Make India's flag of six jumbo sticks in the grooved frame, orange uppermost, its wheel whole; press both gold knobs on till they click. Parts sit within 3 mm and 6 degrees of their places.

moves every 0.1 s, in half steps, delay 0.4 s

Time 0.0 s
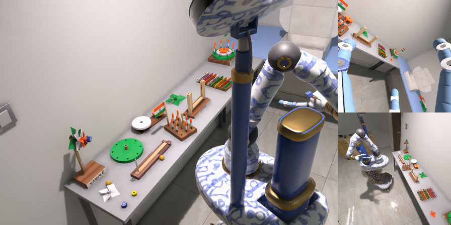C536 R608668505455506589581461544142t500418647i571541647m429541647e577611468

hold
B500498501
B502494502
B504488504
B506481507
B507475510
B509469512
B510464513
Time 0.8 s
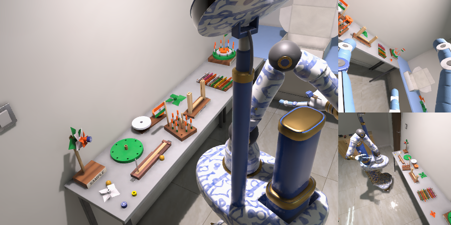C536 R609668507455506589581461544142t500418647i571541647m429541647e578611470

B512459515
B513455517
B515450519
B516447520
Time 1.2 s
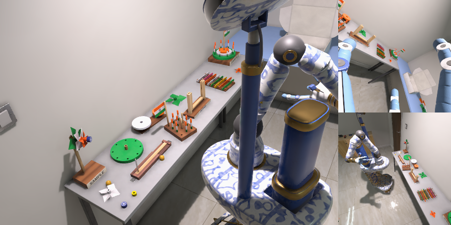C536 R616668519452506587579461547142t500418647i571541647m429541647e586611482

B517444521
B517441522
B518439523
B519438523
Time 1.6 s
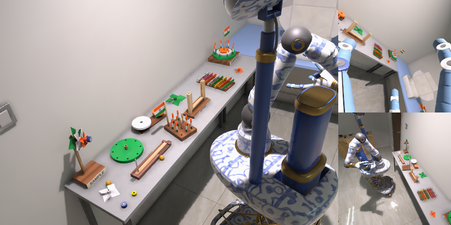C536 R626668541447506584577461551142t500418647i571541647m429541647e599611501

B519438523
B519438523
B519438523
B518439523
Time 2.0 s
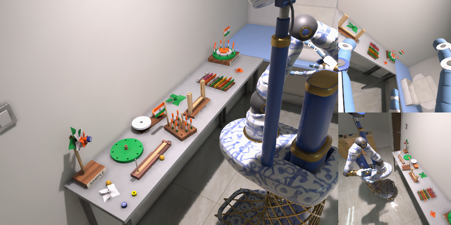C536 R637668567441506580573461556142t500418647i571541647m429541647e612611526

B517441523
B517444521
B516447519
B515450519
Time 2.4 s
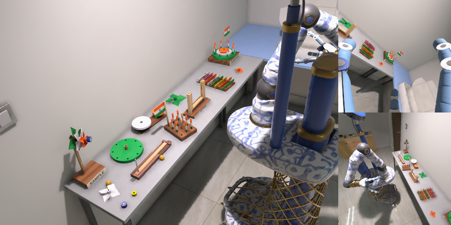C536 R645668596435506576569461561142t500418647i571541647m429541647e624611553

B513455517
B512459515
B510464513
B509470512
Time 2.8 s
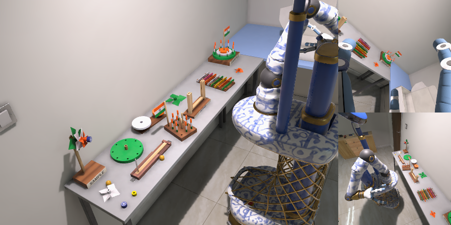C536 R652668621431506572565461566142t500418647i571541647m429541647e633611576

B507476510
B506481507
B504487504
B502494502
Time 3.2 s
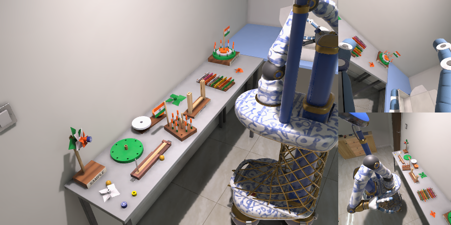C536 R655668638428506569562461568142t500418647i571541647m429541647e638611593

hold
hold
hold
hold
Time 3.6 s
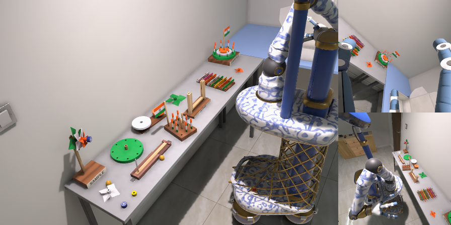C536 R656668644427506568561461569142t500418647i571541647m429541647e640611599

R496504502t500506500i495497500m505497500
R494506505t500512500i490494500m510494500
R495504504t500511500i490494500m510494500
R499502502t500509499i491495499m509495499
Rt500506500i491495500m509495500
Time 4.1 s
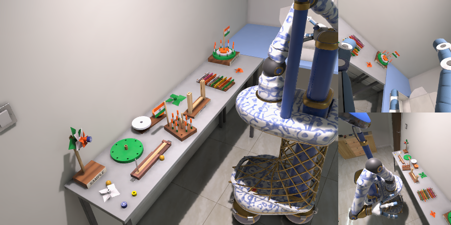C536 R656668644427506568561461569142t500418647i571541647m429541647e640611599

Rt500505500i490495500m510495500
Rt500506500i490494500m510494500
R497500500t500507500i490494500m510494500
R494506505496498499500t500508500i490494500m510494500
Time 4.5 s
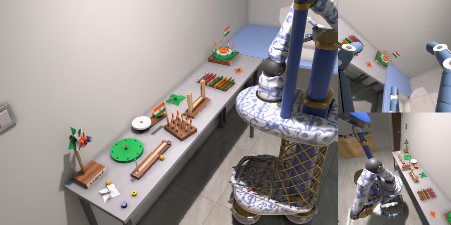C536 R655669644427506568561461569118t500432647i558533647m442533647e640611599

R486516512488494499500t500508500i490494500m510494500
R474528521482488497500t500508500i490494500m510494500
R464540528475482496500t500508500i491495500m509495500
R453552532468480493500t500509500i496497500m504497500
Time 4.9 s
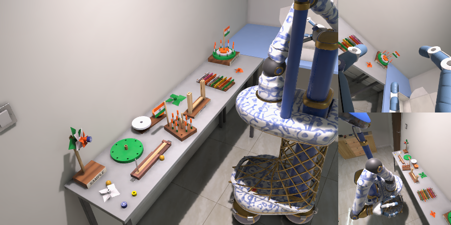C536 R655669645427507568561461569095t500440647i546527647m454527647e640611599

R442562534461476485500t500510500i497498500m503498500
R434570530457472480500t500504500e474496531
R432578526457472474500t500507499i488493497m512493497e469496534
R431584521455470466500t500502500i499500500m501500500e465494529
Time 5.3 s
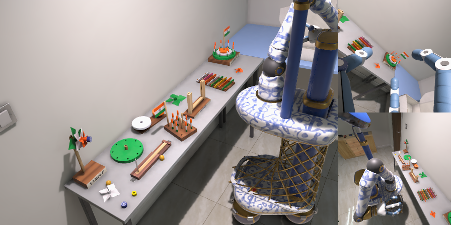C536 R648677649420518558552472581072t500450647i535520647m465520647e639610603

R432586516459468459500t500505500i501501500m499501500e462494524
R438584513466468452500e459494521
R445580513474470445500e454494518
R449574517484470442500e453494512
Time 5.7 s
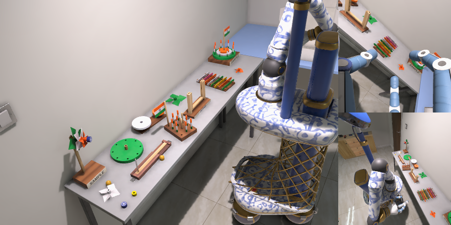C536 R634694655416545530530494595056t500458646i529517646m471517646e633610609

R452566524495470444500e452496506
R452554534506470446500e454496500
R447542540516472449500e456496494
R440530545526472457500e458494489
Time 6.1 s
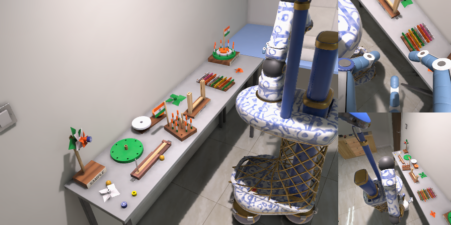C536 R622713657436576496508512599059t500462647i532519646m467519646e624609614

R431520548531472466500e462494487
R424510547535472474500e468496486
R417502543535474484500e473496482
R415496533534476491500e478498483
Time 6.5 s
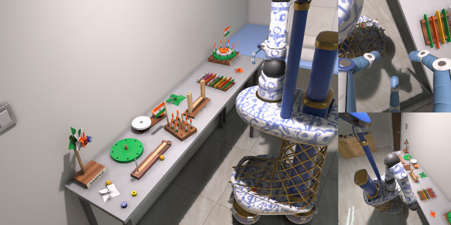C536 R612726665472595490489507599060t500462647i533519646m467519646e615608614

R416492524531478496500
R422488516526480499500
R434490510520484503500
R449492504515488504500
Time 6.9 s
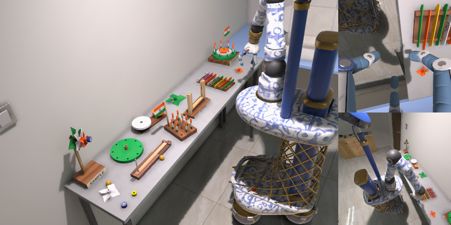C536 R596728676490599511468487594060t500462647i533519646m467519646e609608612

R466494502510492503500
R484496501
hold
R500500500
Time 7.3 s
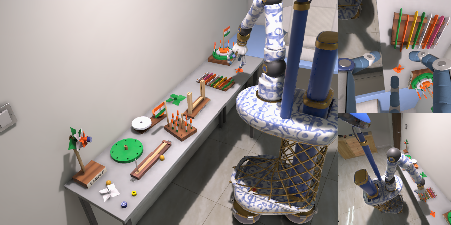C536 R580726680488596527456471585060t500462647i533519646m467519646e606607610

hold
hold
R498514503497494498500t500506500i495497500m505497500
R492532507492490494500t500511500i491494500m509495500
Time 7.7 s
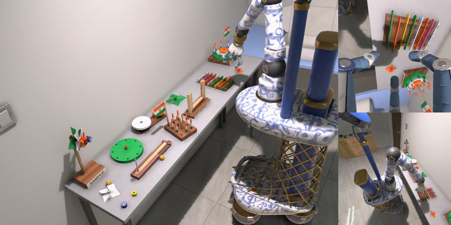C536 R577725680487595529454468583060t500462647i533519646m467519646e606607609

R486552512486484492500t500512500i490494500m510494500
R485566513483480489500t500512500i490494500m510494500
R483574515482478487500t500512500i490494500m510494500
R483576515482478487500t500503499i496498499m504498499
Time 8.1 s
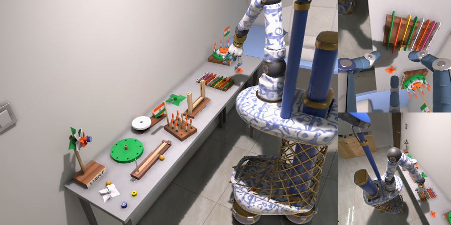C536 R576729681488596526450471582050t500467647i529517647m471517646e605608614

R485574513484478488500t500513494i484491492m516491492
R487570510483478489500t500503500i497498500m503498500
R490556507486482492500t500506498i493496497m507496497
R495538504492488494500t500512494i484491491m515491491
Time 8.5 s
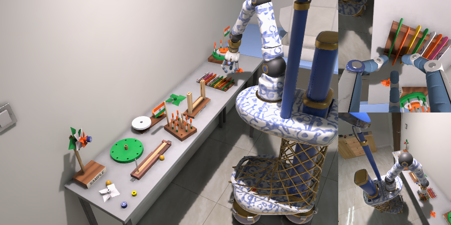C536 R573744684494599511435487575025t500481647i518510647m482511647e597616633

R497518500t500498501i501501501m499501501
Rt500505498i493496497m507496497
R500500500500500500500t500493504i508505505m492505505
Rt500501500i498499500m502499500
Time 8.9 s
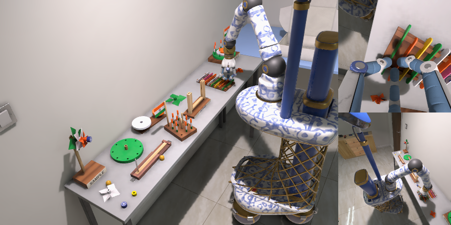C536 R571757685500600500425500566003t500489643i508504642m492505642e591625645

Rt500494503i507505504m493504504
R500510500t500496502
R500524500
R500528500
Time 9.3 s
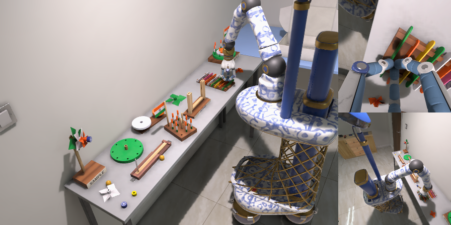C536 R571758685500600500425500566007t500487645i509505644m490505644e591626646

R500524500
R500520500
R500518500
R500512500
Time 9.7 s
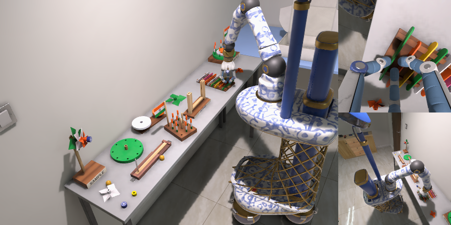C536 R571762685500600500425500566016t500484646i514508646m486508646e590628648

hold
hold
hold
Rt500505500i497498500m504498500
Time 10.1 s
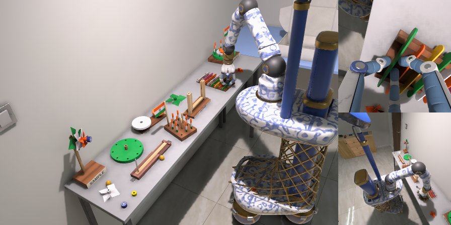C536 R571766685500600500425500566016t500484646i514508646m486508646e588631650

hold
Rt500505500i496497500
Rt500505500i496497500m504498500
Rt500505500i496498500m504498500
Rt500499500i498499500
Ri500500499m505497500
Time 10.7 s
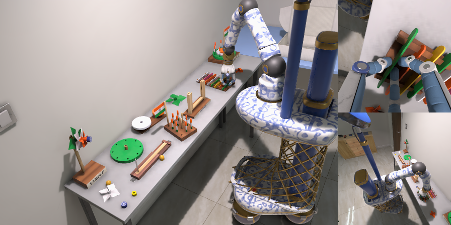C536 R571766685500600500425500566010t500488647i512507646m489506646e588631650

Rt500499499m505496499
Rt500503499i498498499m502498499
Rt500514493i485491491m514491489
Rt500524485i473484479m526484477
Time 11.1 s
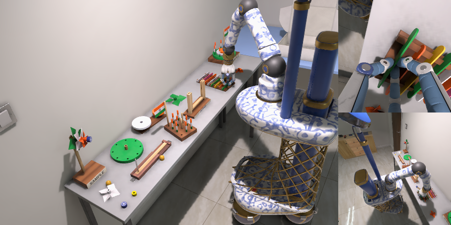C536 R571765685500600500425500566006t500489647i509506647m491506647e588631650

Rt500530479i467481469m533480467
R500490500m531481468
R502476501500498500500
R498456499t500527481
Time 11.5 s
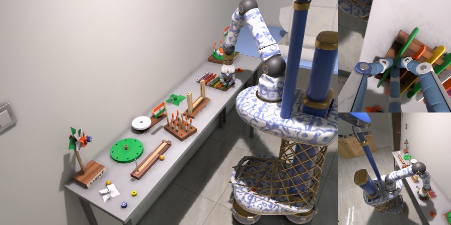C536 R571766685500600500425500566001t500490646i507504645m495504646e588631650

R496436495500498500500m531481469
R488418486500496500500
R477406477500496500500
R469404469498496499500
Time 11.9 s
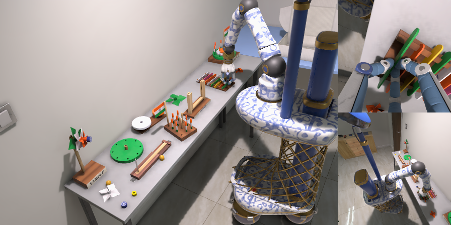C536 R571762685500600500424500565000t500491646i505504645m495504645e590628647

R462406461498496499500
R454416452500496500500
R444428442500496500500
R437448434497496500500
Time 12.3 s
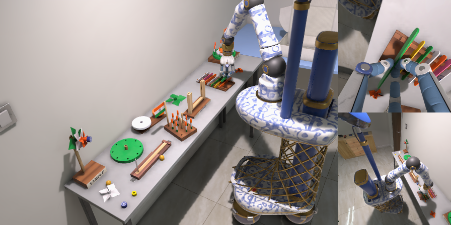C536 R567744682500600501423499564000t500491646i505504645m495504645e594617633

R429470428497496500500
R423486423497496500500
R422496421498496499500
R424500422500496500500
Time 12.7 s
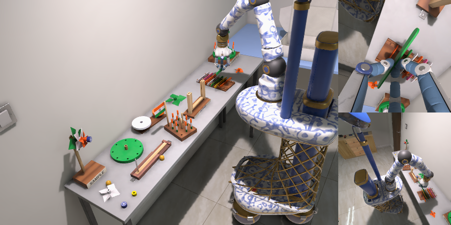C536 R556726671500600501421499561000t500491646i505504645m495504645e595611620

R424500422499496502500
R425500423499496502500
R430506427499496502500
R440510440499496502500
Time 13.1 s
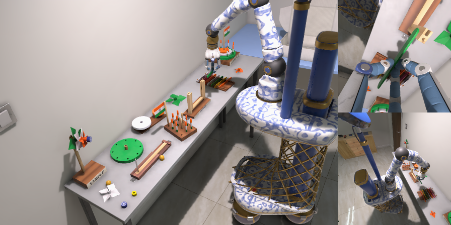C536 R540724654501600501419500559000t500491646i505504645m495504645e590611615

R457510457
R475508473499498502500
hold
R498500499
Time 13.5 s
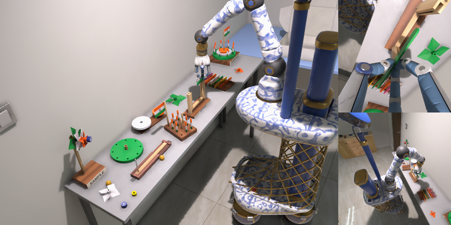C536 R524724639501600501418500557000t500491646i505504645m495504645e583613614

hold
hold
R488506503497502500500
R478514506496504499500
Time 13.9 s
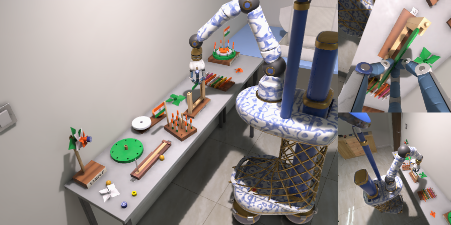C536 R519726634500600501417500556000t500491646i505504645m495504645e581614614

R484522505498504499500
R494524501
R500524500
R500526500
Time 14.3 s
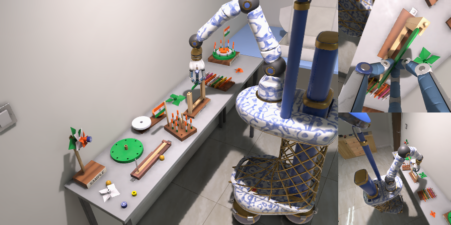C536 R517727634500600499418500557000t500491646i505504645m495504645e578615615

R500536500
R500548500
R500562500
R500568500
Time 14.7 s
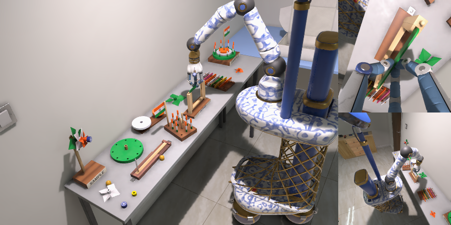C536 R516732635501600499418501558000t500491646i505504645m495504645e575617617

R501568498
R503560500
R502546501
R501530498
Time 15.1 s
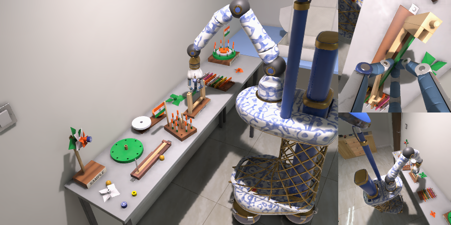C536 R516744635501600499418501557000t500491645i505504645m495504645e568623620

R501514498
hold
hold
R502500501t500521486i476485479m525484478
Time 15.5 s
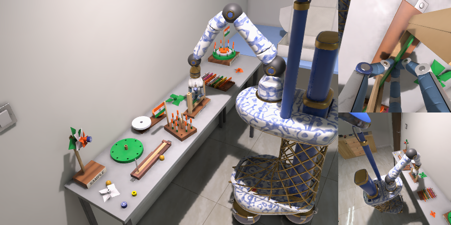C536 R516756635501600499418501557000t500492645i505504645m495504645e562628623

Rt500507496i491494494m509494494
R500500500t500499500i501500500m499500500
Rt500499500i501500500m499500500
Rt500499500i501500500m499500500
Rt500498499i501500499m499500499
Rt500495500i504502500m494502500
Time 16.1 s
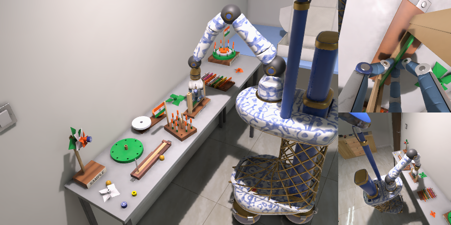C536 R516757635500600499418501557000t500491646i506505645m495505646e562628623

Rt500494500i506502501m492503500
R503484500t500497501i507502502m491503501
R502464501i504501501m496501500
R500436500m499500501
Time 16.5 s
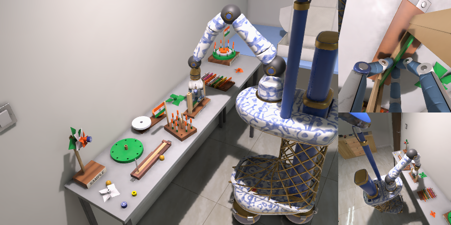C536 R516757635500600499418501557006t500487646i508507645m492507646e562628623

R500414500
R507402508500502500500
R513398520t500499500
R524408541500502497500
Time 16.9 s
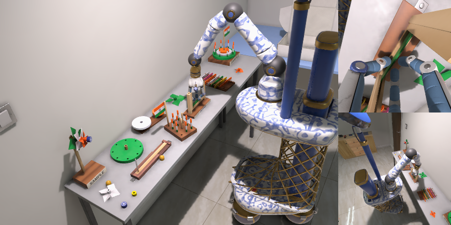C536 R516749635500600499418501557017t500484646i514508646m485509646e566624621

R537426563500504497500
R545454582500504500500
R553480593500504500500
R556502595
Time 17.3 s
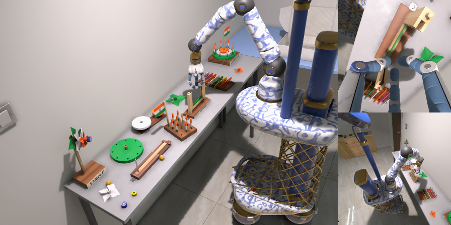C536 R519728639500600499419501559017t500483646i514508646m486509647e579615617

R554518594501504498500
R552532590
R551544589503504500500
R548556582
